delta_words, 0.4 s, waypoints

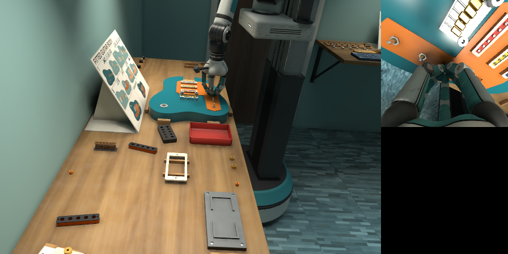R 135 539 1279, 0 100 0, 33 0 95, 3, tips 0 -9 145, 9 -3 146, 6 7 146, -4 8 145, -8 -2 146. Base. Camera 600, 4 49 87, 100 -7 0

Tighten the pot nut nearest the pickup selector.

R left 1 up 1 tipaway 0 close 3t500503498i492502495m495495495r503494495l508502495 B500500500
